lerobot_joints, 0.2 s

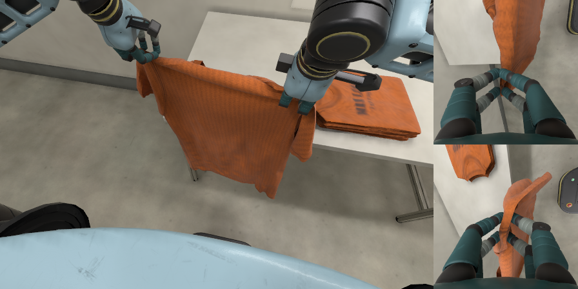R joints 99 35 -81 122 78 -101 -85, 436 -86 1110, 42 -7 -90, -89 16 -43, 0, tips 18 -7 132, 19 10 131, -19 3 130, -19 -13 130. L joints 84 68 -66 118 81 -88 38, 497 260 1110, 42 -7 -91, -89 16 -42, 0, tips 19 -5 128, 19 -15 129, -19 -16 130, -19 -1 129. Torso joints 731. Base. Head 12 60. Camera 119 14 1414, 48 10 -87, 20 -98 0
{"right_j1.pos": 99.0, "right_j2.pos": 35.0, "right_j3.pos": -81.0, "right_j4.pos": 122.4, "right_j5.pos": 78.4, "right_j6.pos": -100.9, "right_j7.pos": -85.1, "right_grip.pos": 0, "right_thumb_x.pos": 18.5, "right_thumb_y.pos": -6.6, "right_thumb_z.pos": 132.1, "right_index_x.pos": 18.6, "right_index_y.pos": 9.7, "right_index_z.pos": 131.4, "right_middle_x.pos": -18.6, "right_middle_y.pos": 3.2, "right_middle_z.pos": 130.4, "right_ring_x.pos": -18.6, "right_ring_y.pos": -13.3, "right_ring_z.pos": 130.3, "left_j1.pos": 84.3, "left_j2.pos": 68.4, "left_j3.pos": -66.3, "left_j4.pos": 118.3, "left_j5.pos": 80.9, "left_j6.pos": -87.6, "left_j7.pos": 38.3, "left_grip.pos": 0, "left_thumb_x.pos": 18.5, "left_thumb_y.pos": -4.6, "left_thumb_z.pos": 128.3, "left_index_x.pos": 18.6, "left_index_y.pos": -14.6, "left_index_z.pos": 129.3, "left_middle_x.pos": -18.6, "left_middle_y.pos": -15.9, "left_middle_z.pos": 129.9, "left_ring_x.pos": -18.6, "left_ring_y.pos": -0.6, "left_ring_z.pos": 128.9, "t1.pos": 731.2, "forward.pos": 0.0, "left.pos": 0.0, "turn_left.pos": 0.0, "pan.pos": 11.6, "tilt.pos": 60.2}

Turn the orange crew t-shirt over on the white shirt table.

{"right_j1.pos": 99.0, "right_j2.pos": 35.1, "right_j3.pos": -81.0, "right_j4.pos": 122.3, "right_j5.pos": 78.4, "right_j6.pos": -100.9, "right_j7.pos": -85.3, "right_grip.pos": 0, "right_thumb_x.pos": 18.4, "right_thumb_y.pos": 17.5, "right_thumb_z.pos": 118.1, "right_index_x.pos": 18.6, "right_index_y.pos": -23.1, "right_index_z.pos": 110.7, "right_middle_x.pos": -18.6, "right_middle_y.pos": -24.6, "right_middle_z.pos": 110.2, "right_ring_x.pos": -18.6, "right_ring_y.pos": 16.0, "right_ring_z.pos": 113.5, "left_j1.pos": 84.4, "left_j2.pos": 68.3, "left_j3.pos": -66.3, "left_j4.pos": 117.9, "left_j5.pos": 81.0, "left_j6.pos": -87.7, "left_j7.pos": 37.9, "left_grip.pos": 0, "left_thumb_x.pos": 18.5, "left_thumb_y.pos": -19.2, "left_thumb_z.pos": 118.3, "left_index_x.pos": 18.6, "left_index_y.pos": 10.8, "left_index_z.pos": 116.1, "left_middle_x.pos": -18.6, "left_middle_y.pos": 12.2, "left_middle_z.pos": 114.8, "left_ring_x.pos": -18.6, "left_ring_y.pos": -25.8, "left_ring_z.pos": 110.6, "t1.pos": 731.3, "forward.pos": 0.1, "left.pos": 0.0, "turn_left.pos": 0.0, "pan.pos": 11.5, "tilt.pos": 60.2}
